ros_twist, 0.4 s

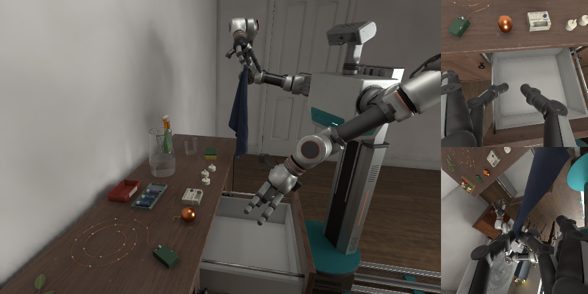R 524 -82 1287, -1 70 -71, -76 -46 -45, 0, tips 0 -5 143, 23 78 145, 0 7 147, -23 87 142. L 614 405 916, 49 -30 -82, -52 -85 0, 20, tips 0 20 145, 23 -97 134, 0 -18 147, -23 -102 129. Base. Camera 873 1002 1343, -20 -91 -37, -98 21 2

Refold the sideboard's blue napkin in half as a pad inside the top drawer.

right_twist: {linear: {x: -0.033, y: 0.170, z: -0.052}, angular: {x: 0.01, y: -0.17, z: 0.44}}
right_gripper: {position: 0.000}
right_thumb: {thumb_x: 0.000, thumb_y: 0.000, thumb_z: 0.000}
right_index: {index_x: 0.000, index_y: 0.000, index_z: 0.000}
right_middle: {middle_x: 0.000, middle_y: 0.000, middle_z: 0.000}
right_ring: {ring_x: 0.000, ring_y: 0.000, ring_z: 0.000}
left_twist: {linear: {x: 0.000, y: 0.000, z: 0.000}, angular: {x: 0.00, y: 0.00, z: 0.00}}
left_gripper: {position: 0.020}
left_thumb: {thumb_x: 0.000, thumb_y: 0.000, thumb_z: 0.000}
left_index: {index_x: 0.000, index_y: 0.000, index_z: 0.000}
left_middle: {middle_x: 0.000, middle_y: 0.000, middle_z: 0.000}
left_ring: {ring_x: 0.000, ring_y: 0.000, ring_z: 0.000}
cmd_vel: {linear: {x: 0.000, y: 0.000}, angular: {z: 0.000}}
